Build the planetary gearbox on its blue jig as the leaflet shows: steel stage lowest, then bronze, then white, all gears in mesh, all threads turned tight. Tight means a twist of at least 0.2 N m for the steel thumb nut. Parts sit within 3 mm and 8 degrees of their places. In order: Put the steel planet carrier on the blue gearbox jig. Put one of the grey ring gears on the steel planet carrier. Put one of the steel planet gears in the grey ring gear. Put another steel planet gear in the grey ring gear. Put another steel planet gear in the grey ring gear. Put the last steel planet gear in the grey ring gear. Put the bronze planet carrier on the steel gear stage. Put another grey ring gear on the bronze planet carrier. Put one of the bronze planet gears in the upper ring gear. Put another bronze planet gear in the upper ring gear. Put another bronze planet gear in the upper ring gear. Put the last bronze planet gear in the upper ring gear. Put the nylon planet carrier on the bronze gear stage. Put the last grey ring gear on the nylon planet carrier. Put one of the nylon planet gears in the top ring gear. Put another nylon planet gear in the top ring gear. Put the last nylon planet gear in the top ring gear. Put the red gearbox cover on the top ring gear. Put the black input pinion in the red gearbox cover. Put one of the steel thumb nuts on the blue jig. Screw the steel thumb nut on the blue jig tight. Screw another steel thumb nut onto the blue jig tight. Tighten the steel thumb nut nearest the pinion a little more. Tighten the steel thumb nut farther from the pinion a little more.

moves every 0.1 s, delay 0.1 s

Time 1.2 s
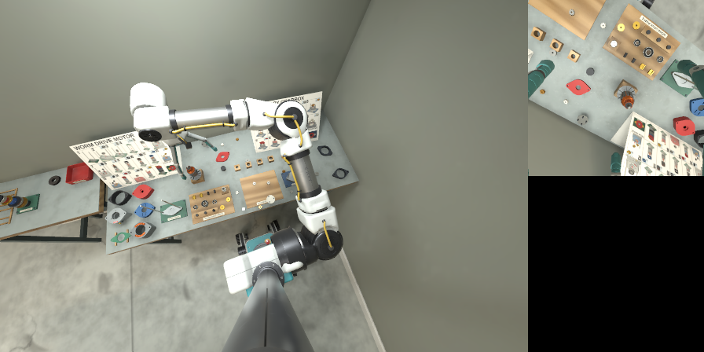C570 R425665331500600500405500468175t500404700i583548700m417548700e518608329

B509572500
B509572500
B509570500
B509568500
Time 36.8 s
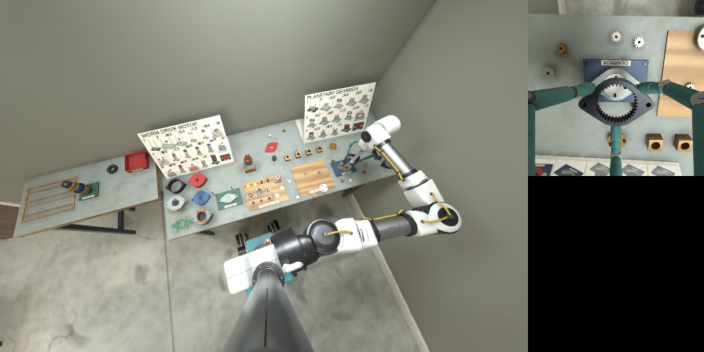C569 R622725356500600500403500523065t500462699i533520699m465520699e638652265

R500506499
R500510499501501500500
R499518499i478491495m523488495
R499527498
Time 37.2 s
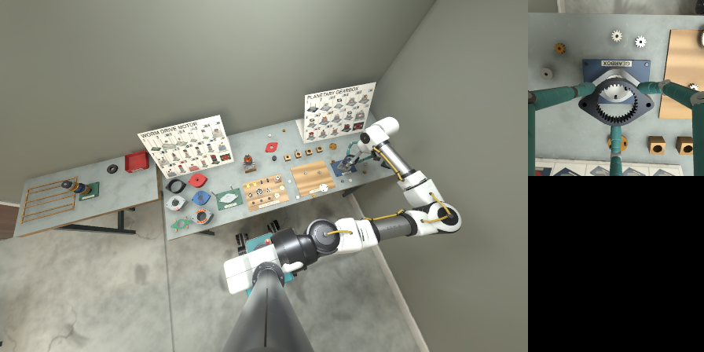C569 R622728356500600500403500523065t500462699i533520699m465520699e638652265

R499532498
R499534499
R499529499
R499522499
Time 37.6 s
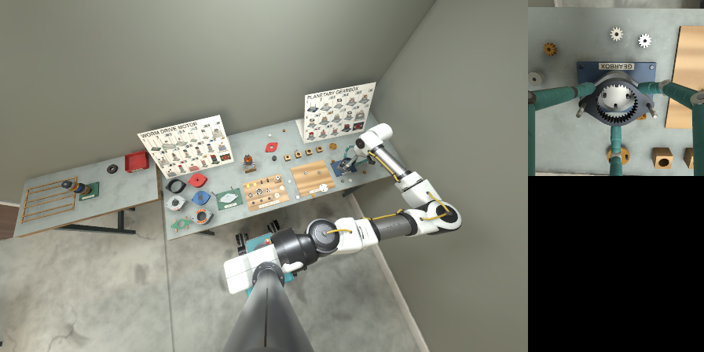C569 R622737356500600501403499524065t500462699i533520699m465520699e638652265

R499513499
R499506499
Rt500506499i489495498m512494498
Rt500499500i499500500m500500501
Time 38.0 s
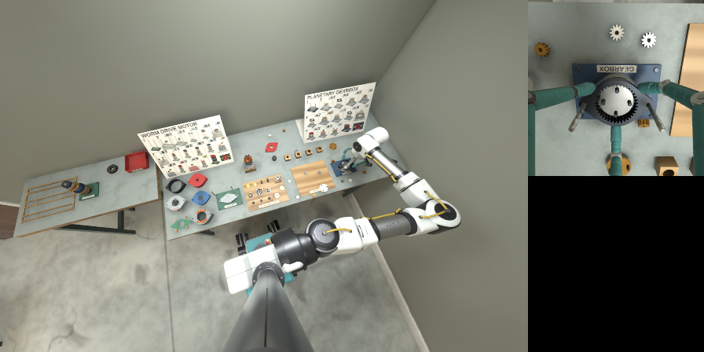C569 R622744356500600501403499524065t500462699i533520699m465520699e638652266

Ri501501500m499500500
Rt500499500i501501500m499501500
Rt500498500i501501500m499501500
Rt500497500i502501500m498501500
Rt500494500i505503500m495502500
Rm497502499
Rt500496501m498501500
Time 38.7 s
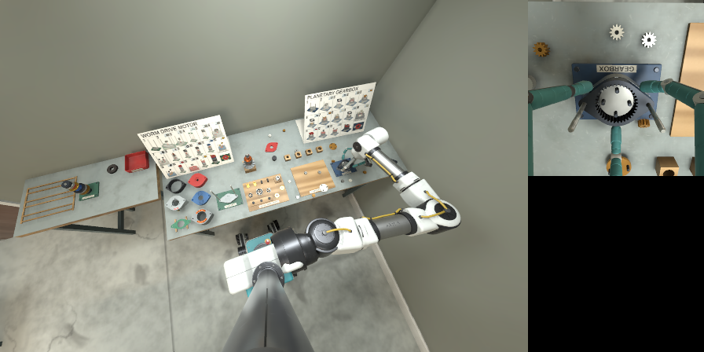C569 R622744356500600501403499524075t500457699i537522699m461522700e638652266

Ri501500500
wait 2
R499489498t500501500i499499500m501499500
R499479497t500506499i493496499m507496499
R499469494t500502500i498499500m502499500e501501494
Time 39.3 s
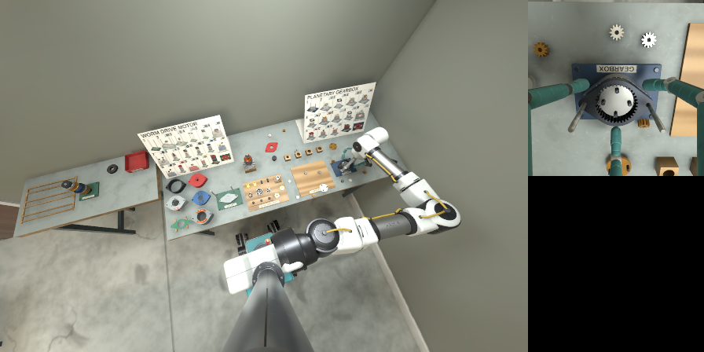C569 R622743356500600501403499524081t500453700i540523699m459523700e638652266

R498465491t500505500i496497500m504498500e502503489
R497468485500498500500t500505500i497498500m504498500e502501487
R495476481500496500500t500507500i496498500m507496500
R493487477499490500500t500505500i496498500m504498500
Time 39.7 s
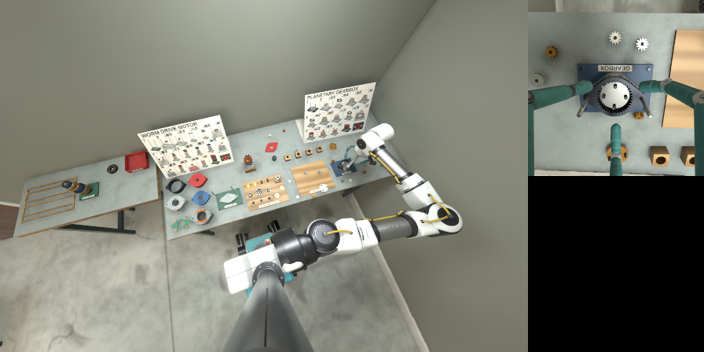C569 R622734354500600501403499524069t500459699i535520699m464521699e639652263

R493496475500484500500t500505500i496498500m504498500
R493504475500479500500t500505500m504498500
R494509474500477500500t500505500i495497500
R493512476500476500500t500505500m504497500
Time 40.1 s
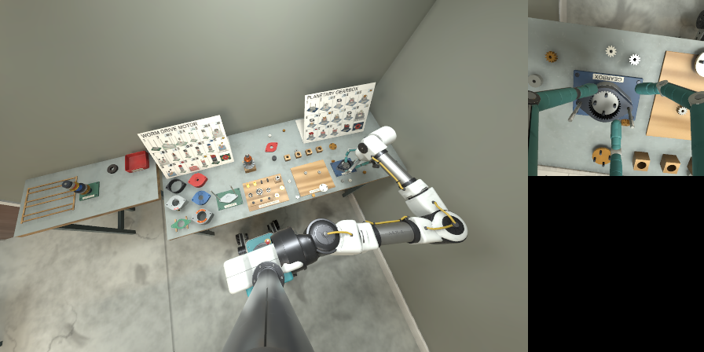C569 R620732347500600501400500510056t500466699i530518699m470517699e639651256

R493514476499476500500t500505500i495497500m504497500
R493516477499476500500t500505500m505500500e500500486
R493518478500476499500t500505500i495497500m505499500
R494519481500476499500t500505500
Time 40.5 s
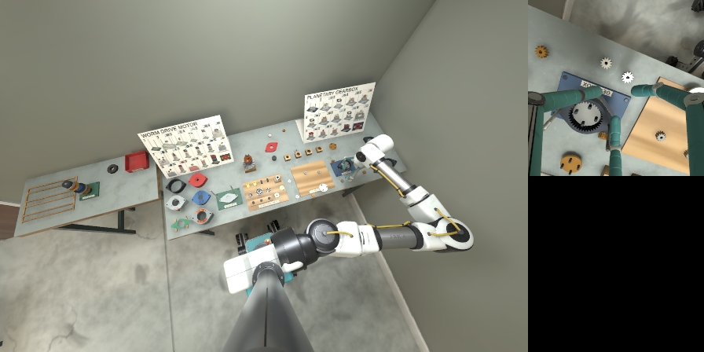C569 R618736341499600501401499487045t500472699i526515699m475514699e639650251

R495520483500477500500t500505500m504498500
R496519488500482500500t500503500i497498500m504498500
R498518492500488500500i497498500
R499512495t500501500i499499500
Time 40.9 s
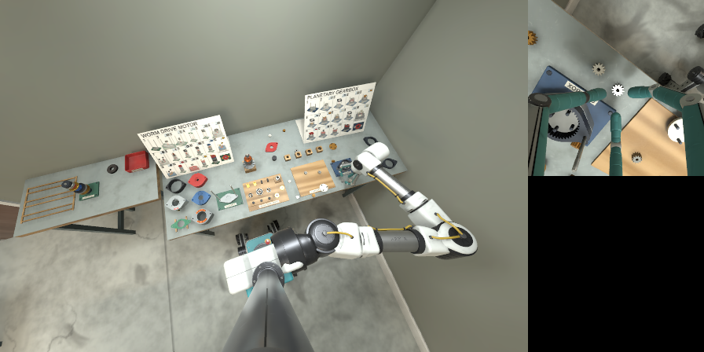C569 R617742335500600500409500459032t500479699i521512699m480511699e640649247

Rt500507498i494496498m507496498
R499501498500499500500t500500501i499500500m500500501
Rt500498501i500500501m499501501
Rt500496501
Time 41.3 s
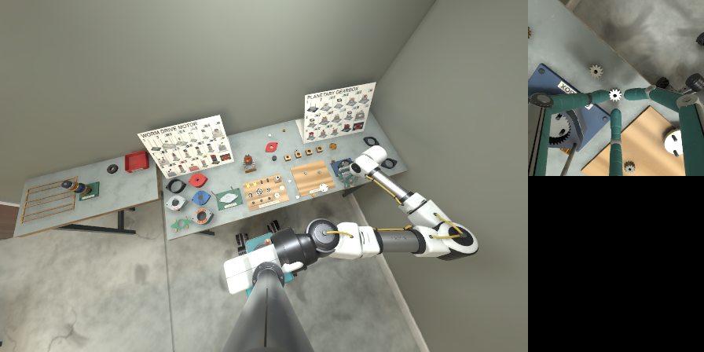C569 R617746334500600500411500455022t500483698i516509698m486508698e640649247

hold
hold
Rm499500500
R499499500
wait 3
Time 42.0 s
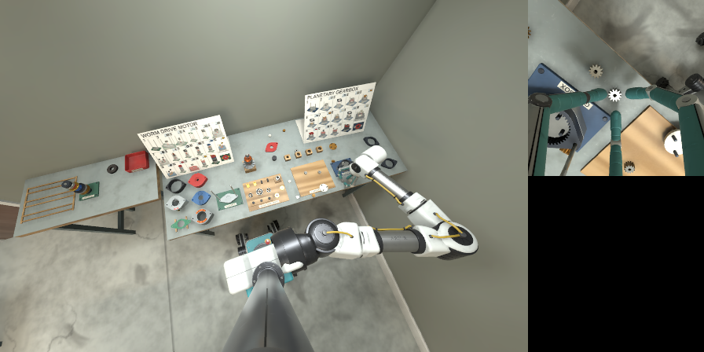C569 R617746334500600500411500454029t500479700i519511699m482510700e640649247

hold
R500506500
R500513500
R500517500e501504505
R500516500
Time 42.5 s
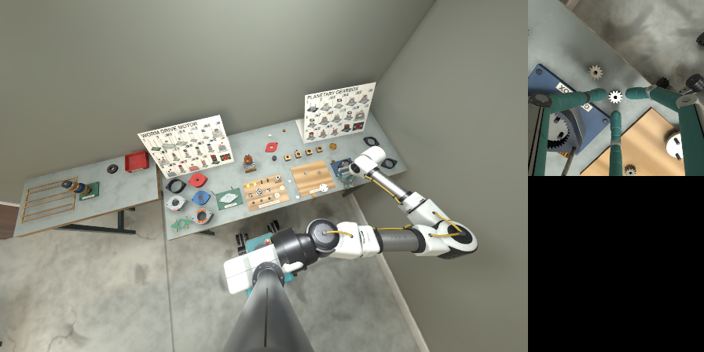C569 R617748334500600500411500455029t500479700i518511699m482510700e640649248

hold
hold
hold
R499499499t500503500i498499500m503498500
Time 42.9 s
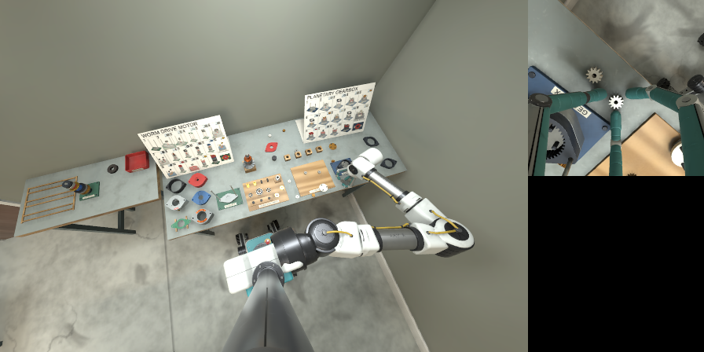C569 R617752335500600500411500455029t500479700i518511699m482510700e640650250

R499499499t500505500i496498500m505497500
Rt500505500i496498500
Rt500505500i496497500m505497500
Rt500505500i496497500m505497500
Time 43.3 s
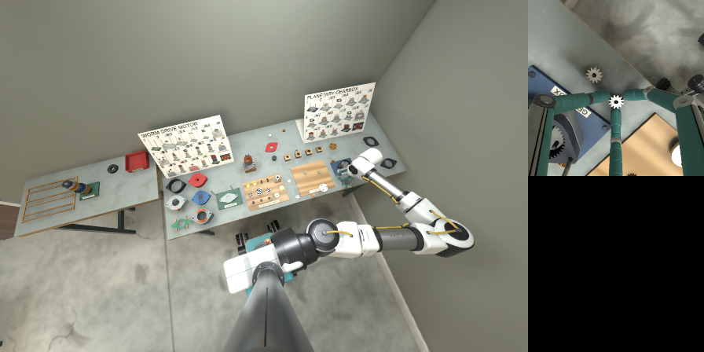C569 R617753335500600500411500454019t500484700i515509699m486508700e640650250

Rt500505500i496497500m505497500
Rt500503499i497498499m504498498
Rt500504498i494497497m507497497
hold
Rm505496498
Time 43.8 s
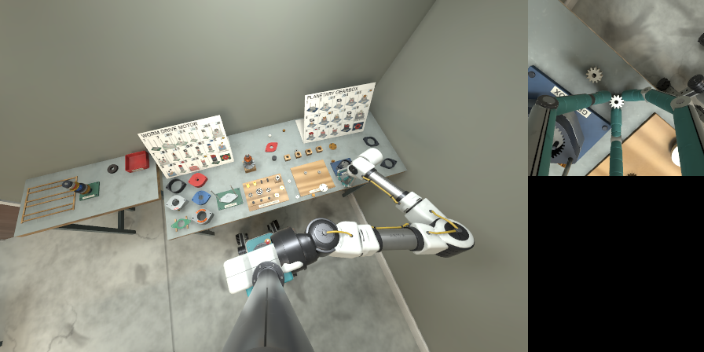C569 R617753335500600500411500455016t500486700i513507699m488508700e640650250

Ri495498499
hold
hold
R499493500
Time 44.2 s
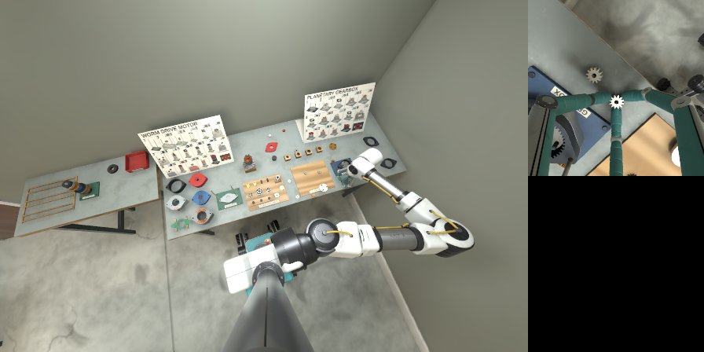C569 R617753335500600500411500455016t500486699i513508700m488507700e640650250

R499485500
R500473502501501500500
R500464504501503500500
R501460509500504500500e500502501
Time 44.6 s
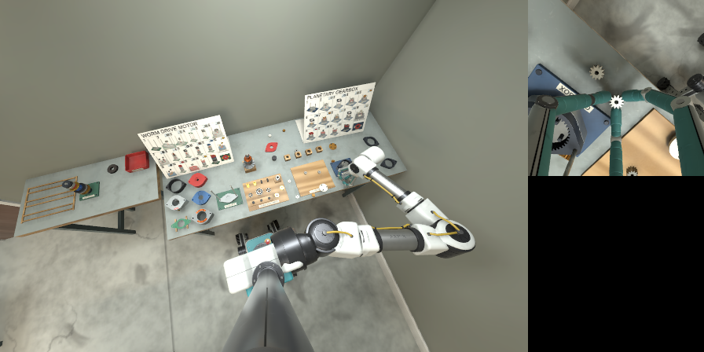C569 R617748335500600501411500455016t500486699i513508700m488507700e640650249

R501460514500504500500e500504507
R502464519500504500500i496496498m505495498e500505514
R502469523500504500500e500504519
R503474528500504500500e499503527
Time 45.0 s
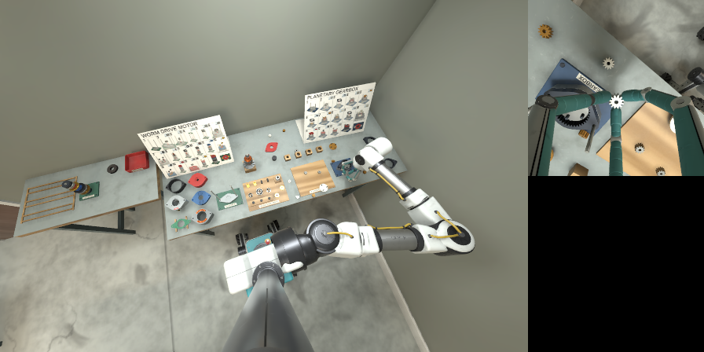C569 R618736340500600501409500459016t500486699i513507699m488507700e640650249

R504480534500504500500e499506531
R505486538500505500500
R505492539501504500500
R505501535501504499500
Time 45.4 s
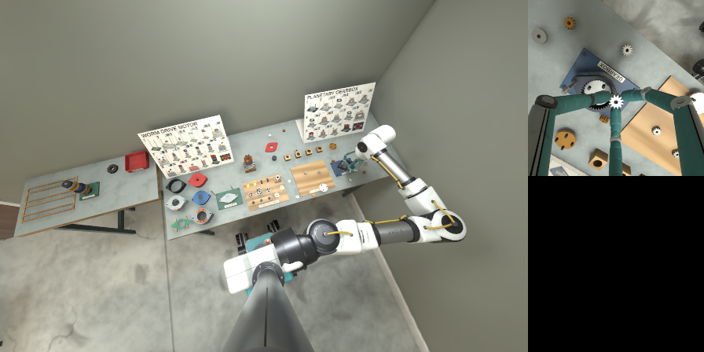C569 R619730351500600501407500463016t500486699i513507699m488507700e639652258

R504509530
R502517522
R501523514
R501523507
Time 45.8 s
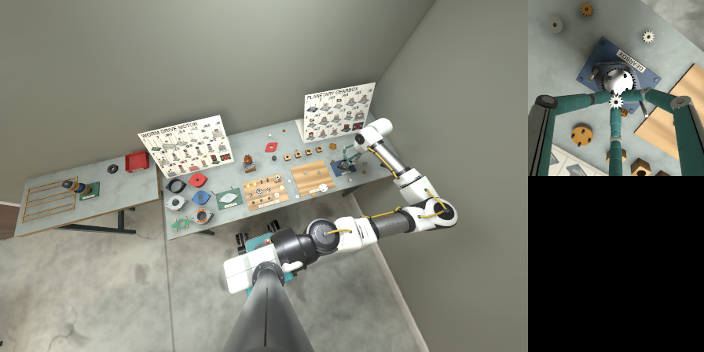C569 R621733360500600501406500466016t500486699i513507699m488507700e638653268

R500520503
R500513500
hold
hold
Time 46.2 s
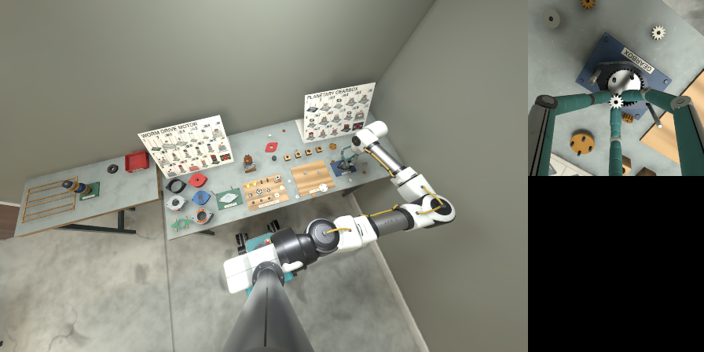C569 R621740362500600501406501466016t500486699i513507699m488507700e637653271

hold
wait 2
R499500498500499500500
R499501498
R499502498i496498499
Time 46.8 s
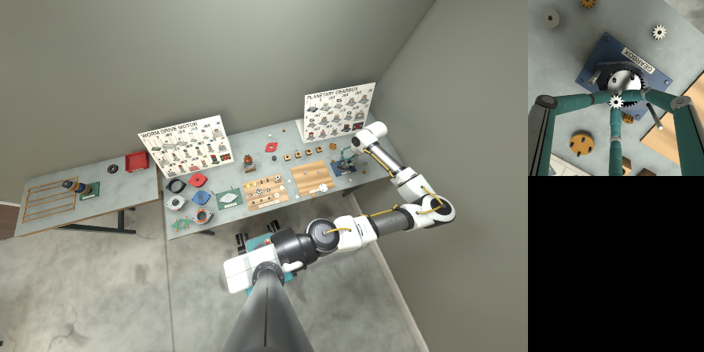C569 R621741362500600501406501466016t500486699i513507699m488507700e637653271

R499502499
hold
R499500499t500503499i497498499m503497499
Rt500501500i499499500m501499500
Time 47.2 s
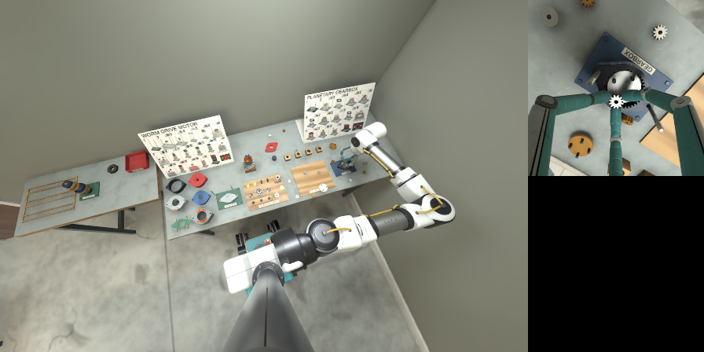C569 R621741362500600501406501465016t500486699i513507699m488507699e637653271

Rt500499500i501500500m499500500
Rt500499500i501501500m498501500
Rt500498500i501501500m497501500
Rt500497500i502501500m497502501
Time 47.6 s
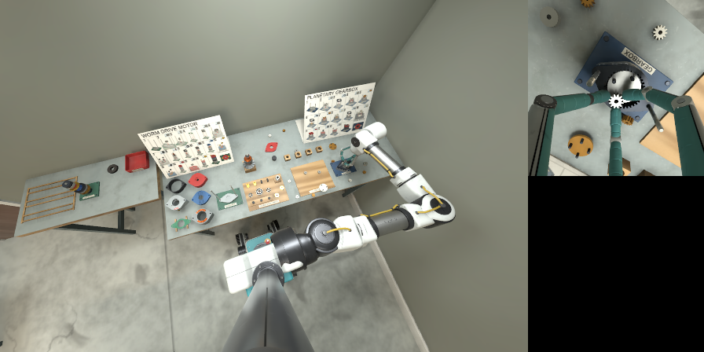C569 R621741362500600501406501465018t500485699i514508700m487507699e638653271

Rt500496500i502501500m496502501
Rt500496500
R499500499t500497500m495503501
Rm495503501
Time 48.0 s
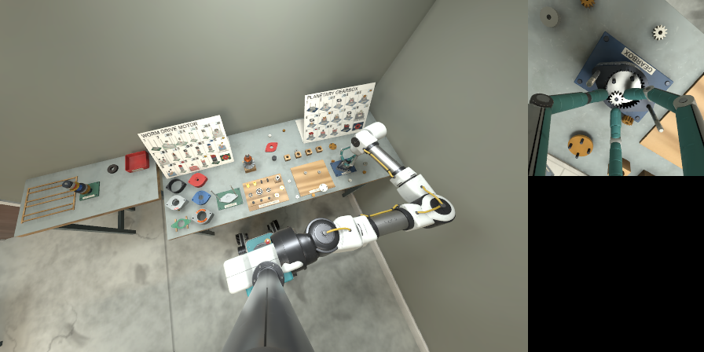C569 R621742362500600501406501465024t500480699i516509700m485508699e638653271

Rm495503501
Rm495503501
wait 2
R498490498m500500501
R497481498t500500501m502499500
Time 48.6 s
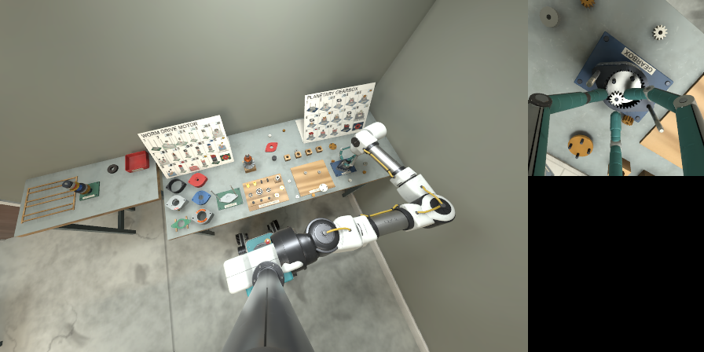C569 R621742362500600501406501465028t500480699i516509700m480511700e638653271

R496470497
R493465496t500501500m502499499
R489466495
R485470494500499500500
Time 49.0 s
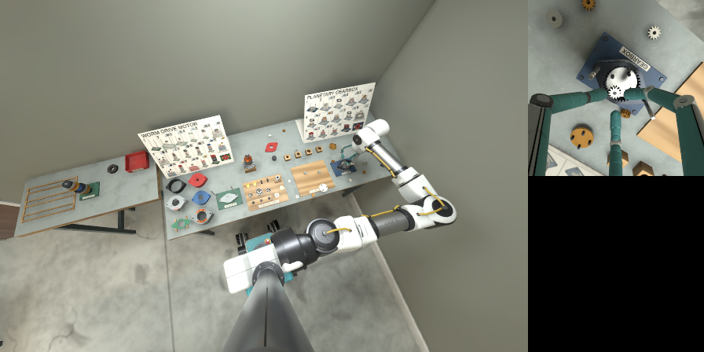C569 R620735361500600501406501465026t500480700i516509700m482510700e638653270

R480477492i500501500
R476485490t500499500i501501500m500501500e500503500
R471493488e500504500
R467502487499499500500
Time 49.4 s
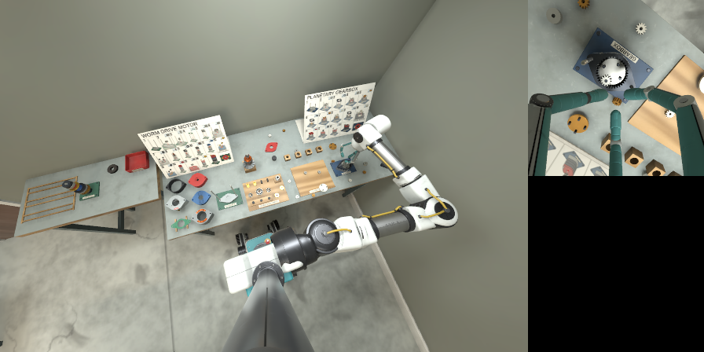C569 R615727360500600502407501464026t500481699i517510700m483510699e638653269

R460511485
R454520483499498501500i501500500m499500500
R448528481
R446532480500498501500
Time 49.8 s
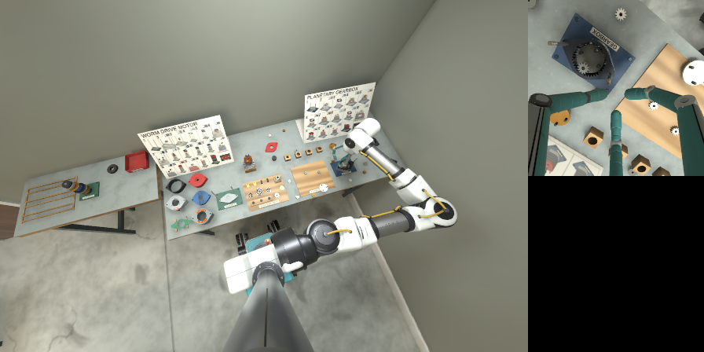C569 R603729355501600501407501463027t500480700i517510700m483510699e638653269

R451531481500498500500
R458529483
R471524488
R481519492500499501500
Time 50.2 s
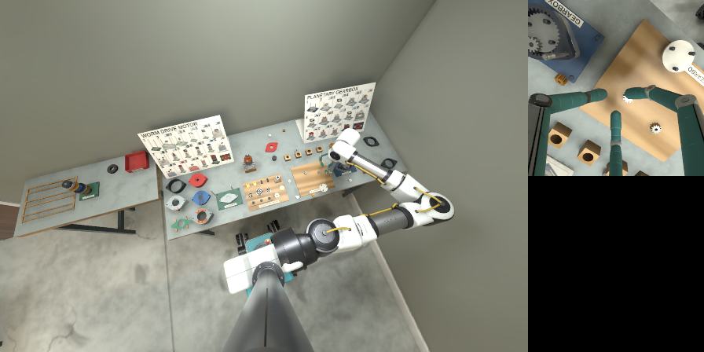C569 R588739350501600501408501462028t500480700i518510700m482510699e637653273

hold
R496505498
hold
R499500499
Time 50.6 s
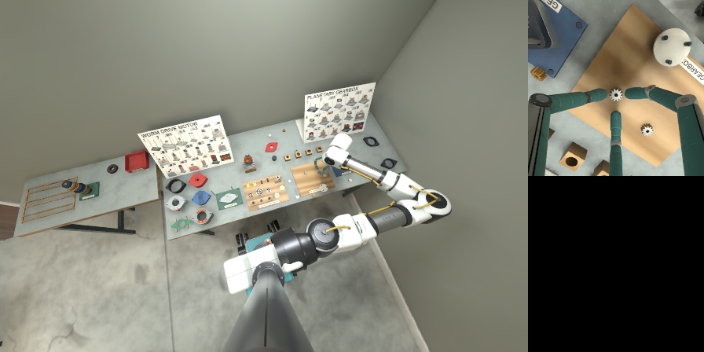C569 R583744348500600500408500461028t500480700i518510700m482510699e637654275

hold
hold
R499505498
R500512498
R500516499
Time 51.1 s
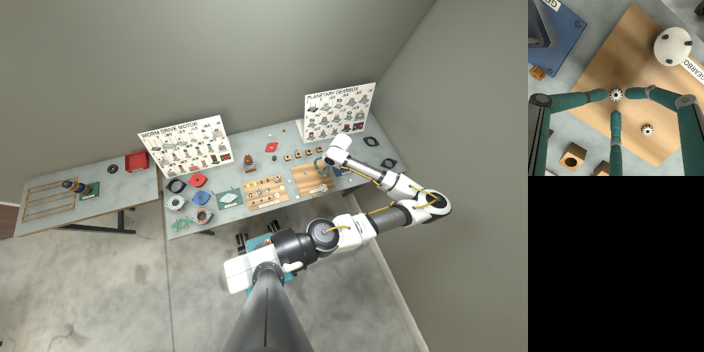C569 R583745348500600500408500461028t500480700i518510700m482510699e637654275

R500515499
R499510499
hold
hold
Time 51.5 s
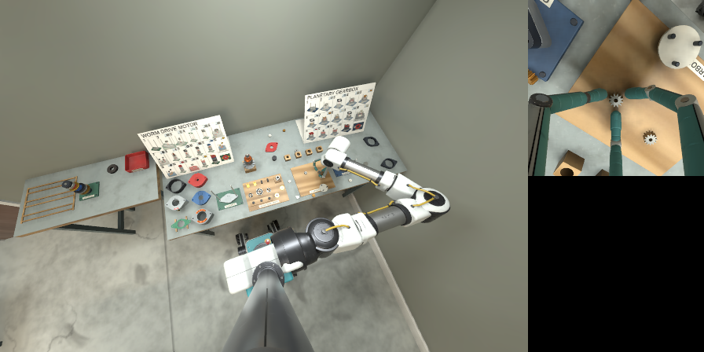C569 R583750348500600500408500461028t500480700i518510700m482510699e636654276

Rt500503500i497498500m502499500
Rt500505500i495497500m504498500
Rt500505500m504498500
Rt500505500i495497500m504498500
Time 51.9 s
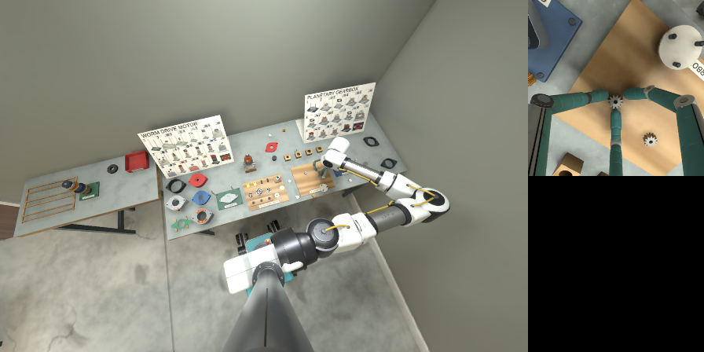C569 R583751348500600500408500461023t500483699i516509700m484509699e636654276

Rt500505500i495497500m504498500
Rt500501500i499500500m504497500
Rt500503498i494497497m505497498
Rt500504498i493496497
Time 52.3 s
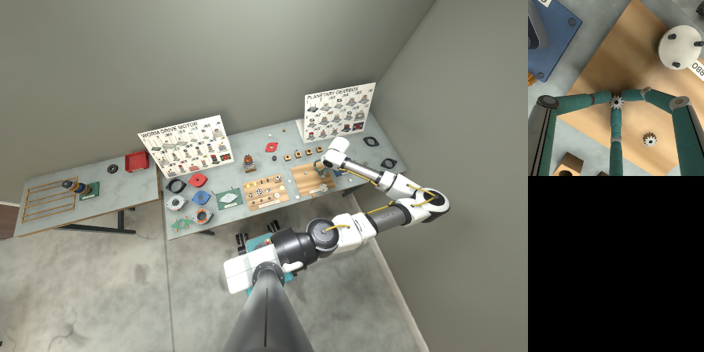C569 R583751348500600500408500461017t500486700i513507700m487508700e636654276

hold
Ri495497498
hold
hold
R500492499
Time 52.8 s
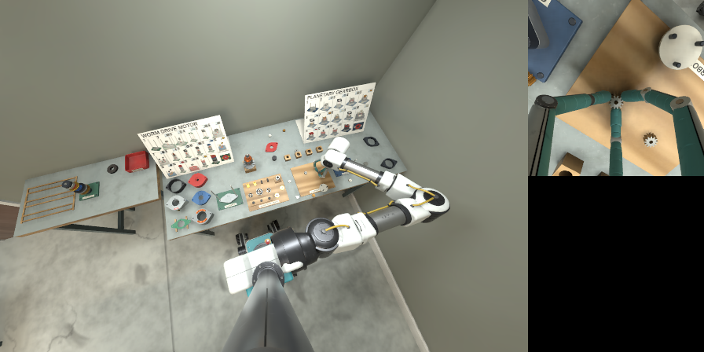C569 R583751348500600500408500461016t500486699i512507699m487507699e636654276

R501485499500502500500
R503473500500506500500
R506465500500510500500i496496498e503500490
R511460500500512500500
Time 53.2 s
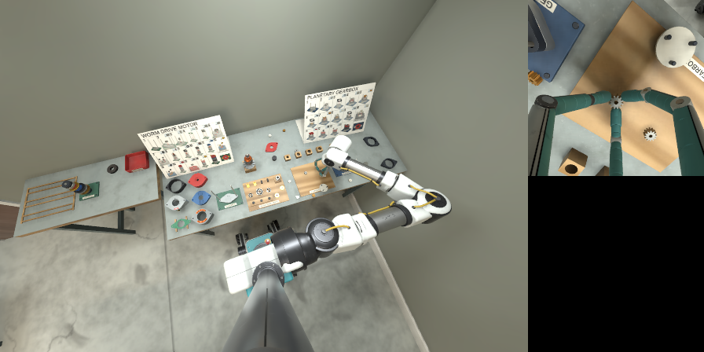C569 R584746348500600500407500464016t500486699i512507699m487507699e637654275

R517460501500513500500
R524463501500514500500
R530465502500515500500
R536469503499515500500
